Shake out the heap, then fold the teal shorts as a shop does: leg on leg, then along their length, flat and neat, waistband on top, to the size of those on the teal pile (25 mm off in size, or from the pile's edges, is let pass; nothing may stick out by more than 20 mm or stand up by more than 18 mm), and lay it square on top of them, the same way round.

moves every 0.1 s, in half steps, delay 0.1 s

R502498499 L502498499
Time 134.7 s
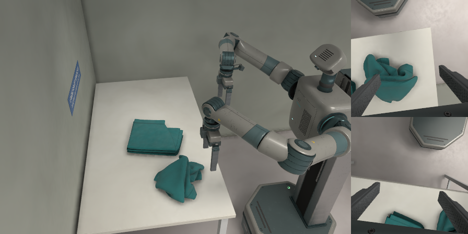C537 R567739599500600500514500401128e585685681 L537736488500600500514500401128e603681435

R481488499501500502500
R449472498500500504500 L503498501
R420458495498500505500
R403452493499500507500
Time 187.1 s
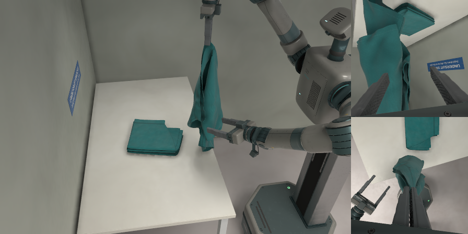C537 R536635559501600500529499596003e598592612 L545714519436531570426501432090e624641415

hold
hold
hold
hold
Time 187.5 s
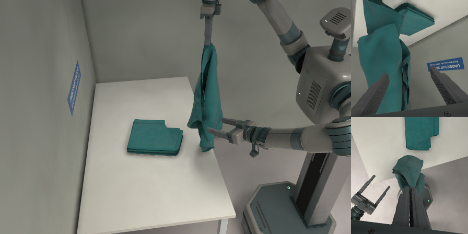C537 R536635559501600500529499596003e598592612 L545714519436531570426501432090e624641415

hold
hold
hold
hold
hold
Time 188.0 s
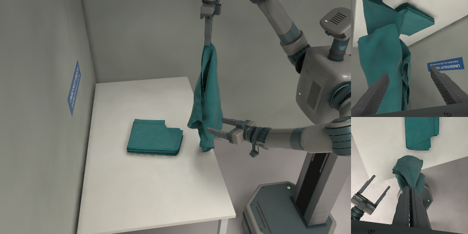C537 R536635559501600500529499596003e598592612 L545714519436531570426501432090e624641415

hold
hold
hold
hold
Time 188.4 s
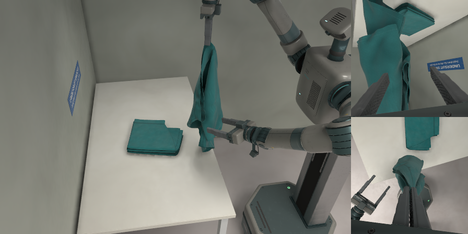C537 R536635559501600500529499596003e598592612 L545714519436531570426501432090e624641415

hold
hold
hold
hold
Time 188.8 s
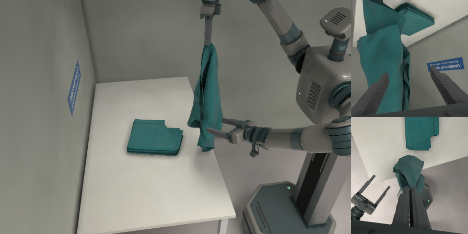C537 R536635559501600500529499596003e598592612 L545714519436531570426501432090e624641415

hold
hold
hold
L496500514501504502491e493528495
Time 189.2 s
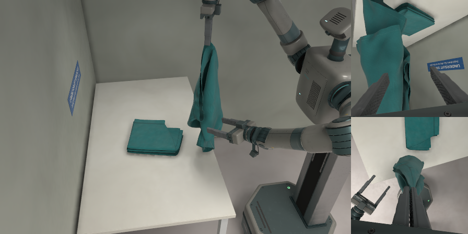C537 R536635559501600500529499596003e598592612 L545714519436531570426501432090e624641415

L487504523504508503482e489550488
L481506528505512504500e485570485
L478506527505512504491e487578484
L479504529505512504500e486582487
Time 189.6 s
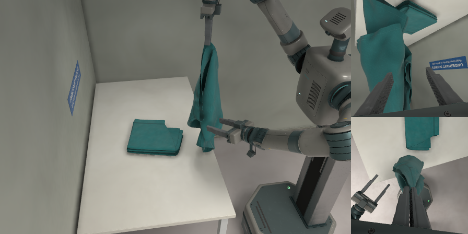C537 R536635559501600500529499596003e598592611 L543715522438529573424501435072e623646414

L479504529505512504491e487584489
L480504531505514504500e488592490
L480506531505514504491
L485506535506514503500
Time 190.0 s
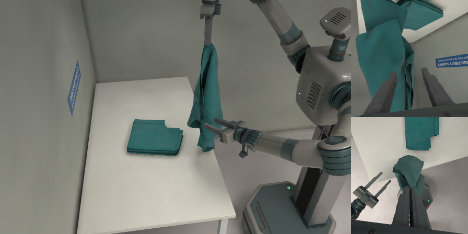C537 R536635559501600500529499596003e599592612 L539716527443526578419501441054e621659412

L484504529506512503500
L480506522504508503491e510658497
L477506517502506504500e514668504
L481504515503506505500e514654513
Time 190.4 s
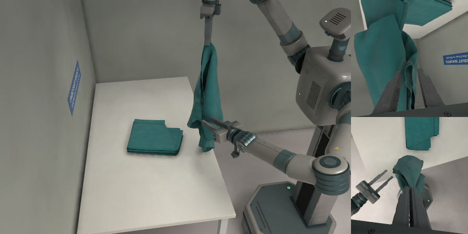C537 R535635559501600500529499596003e599593611 L536717531449523583415501447036e621679411

L490500512505506504500e508612516
L497496506504504503500e506562511
Le501528506
hold
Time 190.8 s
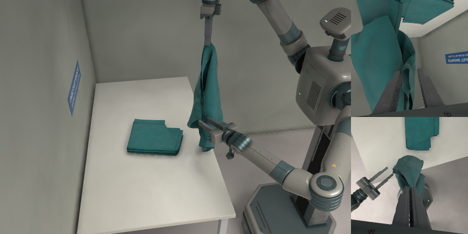C537 R535635559501600500529499596003e599592612 L533718532451521585413500450036e623698412

hold
hold
hold
hold
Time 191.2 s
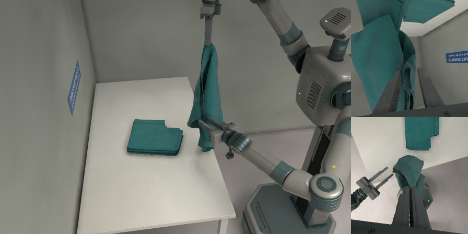C537 R536635559501600500529499596003e599592611 L533718533452520585413500450036e623699412

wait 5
L499500512
L494502519
L491502525
L486502525
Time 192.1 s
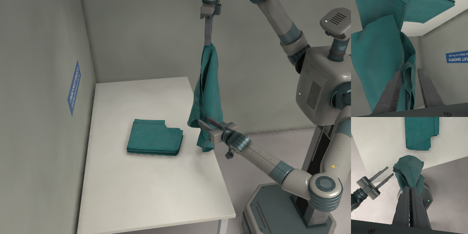C537 R536635559501600500529499596003e599592611 L533719534452520585413500451036e621699413

L486502525
L489504526
L489504526
L489504526
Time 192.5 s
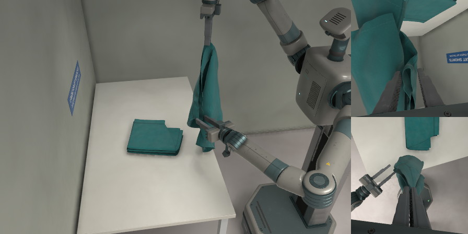C537 R535635559501600500529499596003e599592611 L530719537452520585413500451036e618698415

L489502526
L489502526
L489504526
L488504524
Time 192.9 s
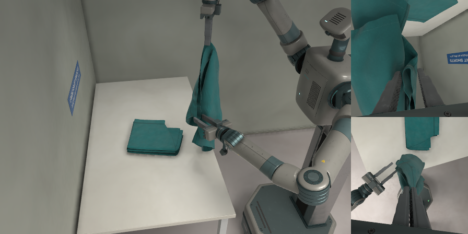C537 R536635559501600500529499596003e599592611 L528720541452520585413500450036e614697418

L492502520
hold
hold
hold
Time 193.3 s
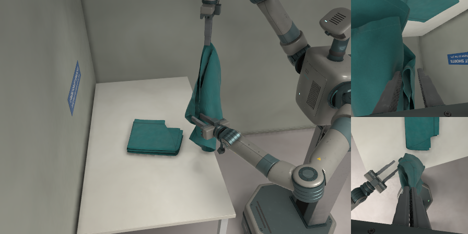C537 R535635559501600500529499596003e599592611 L526721544452520585413500450036e611697421

hold
hold
hold
hold
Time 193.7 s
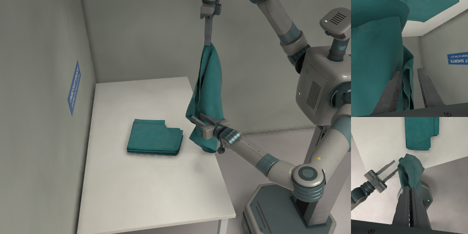C537 R536635559501600500529499596003e599592611 L526721544452520585413500450036e611697421

L505496504
hold
hold
hold
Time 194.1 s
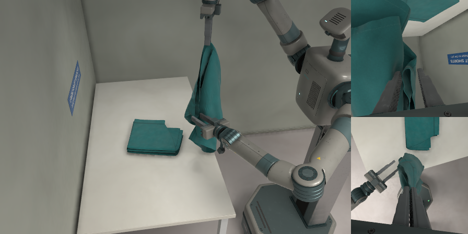C537 R535635559501600500529499596003e599592611 L526721544452520585413500450036e611696421

L505498504
hold
hold
hold
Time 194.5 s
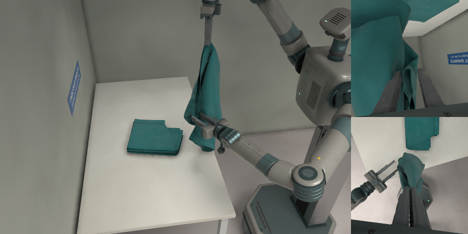C537 R536635559501600500529499596003e599592611 L526721544452520585413500450036e611696421

hold
hold
hold
hold
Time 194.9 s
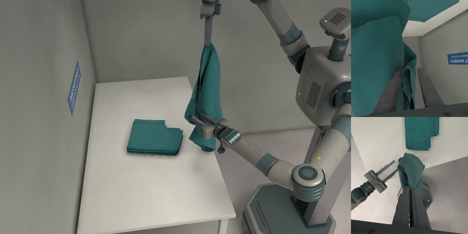C537 R536635559501600500529499596003e599592611 L526721544452520585413500450036e611696421

hold
hold
hold
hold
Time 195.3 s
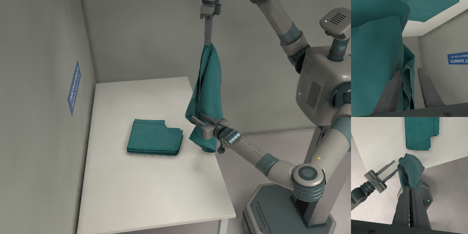C537 R536635559501600500529499596003e599592611 L526721544452520585413500450036e611696421

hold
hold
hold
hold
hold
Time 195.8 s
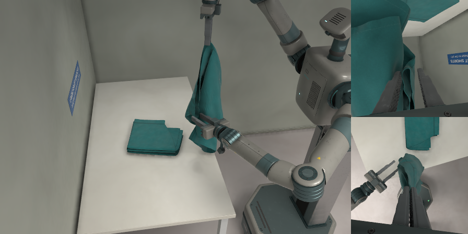C537 R536635559501600500529499596003e599592611 L526721544452520585413500450036e611696421

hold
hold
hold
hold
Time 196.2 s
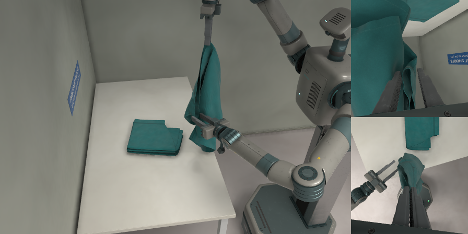C537 R536635559501600500529499596003e599592611 L526721544452520585413500450036e611696421

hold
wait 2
L501496511
L498496517
L494496523
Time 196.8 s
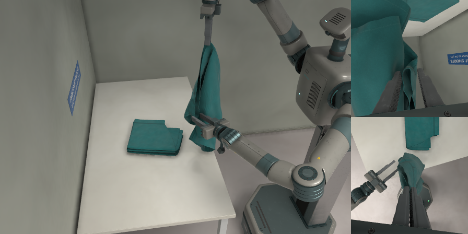C537 R536635559501600500529499596003e599592611 L526721544452520585413500450036e611696421

L493496524
L492494523
L492494523e475474520
L493494524e473468521
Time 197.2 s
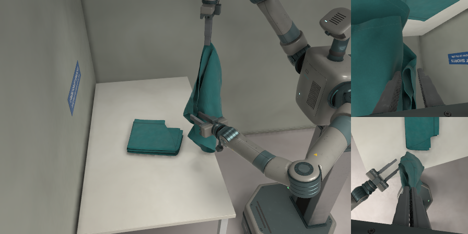C537 R535635559501600500529499596003e599592611 L524721547452520585413500451036e608694423

L493494524e475468520
L494496523e475472525
R504498503498500501500 L495496525e477480521
L496494527e481510519
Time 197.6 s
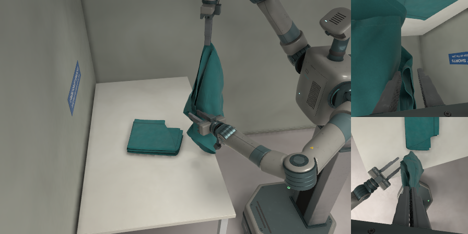C537 R536635559501600500529499596003e599592612 L522720550452520585413500451036e604687426

Re493508495 L494494523e493544517
L492494523e494556514
L491496521e492548515
L492494523e488532520
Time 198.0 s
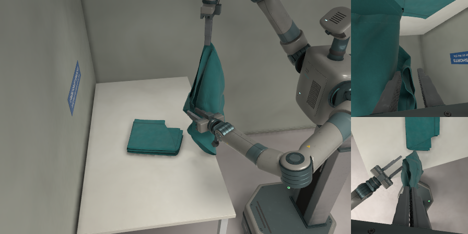C537 R536635559500600500529500596003e599592612 L521720554452520585413500451036e602690429

R504496503 L494494523e486520521
L499496519e490510515
Le493502508
hold
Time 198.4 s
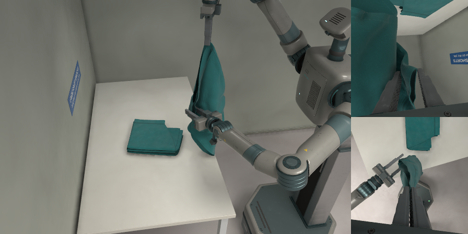C537 R535635559500600500529500596003e599592612 L519719557452520585413500451036e601695431

hold
hold
hold
hold
